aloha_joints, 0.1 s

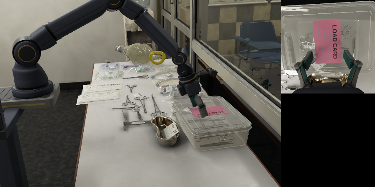R joints -15 60 -16 80 31 23 -23, 692 49 93, 34 3 -94, 8 -100 0, 88. Camera 392 -1060 601, 7 93 -36, 100 -9 -4
[-0.255, 1.046, -0.273, 1.402, 0.549, 0.406, -0.397, 0.92]

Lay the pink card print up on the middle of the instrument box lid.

[-0.258, 1.035, -0.277, 1.406, 0.546, 0.414, -0.394, 1.00]
